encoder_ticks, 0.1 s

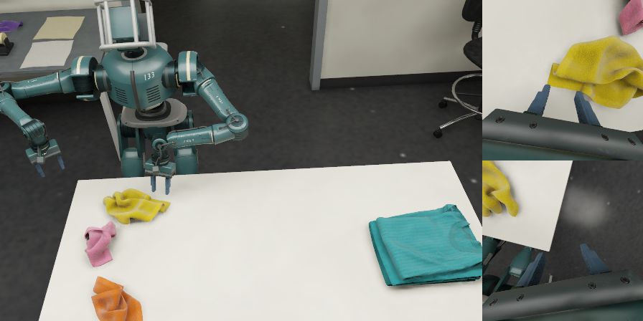R joints 101 75 -98 118 -86 91 14, 379 -331 973, -1 0 -100, 49 -87 -1, 68. L joints 72 36 -90 120 53 -80 69, 415 78 865, 33 -11 -94, -30 -95 1, 47. Torso joints 385. Base. Camera 1669 423 2281, -70 -1 -71, 3 100 -4
3195,2900,933,3395,1070,3083,2204,68,2863,2463,1023,3417,2652,1139,2829,47,385,0,0,2048

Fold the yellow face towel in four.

3195,2900,933,3395,1070,3083,2204,68,2847,2452,1014,3401,2634,1150,2831,47,385,0,0,2048
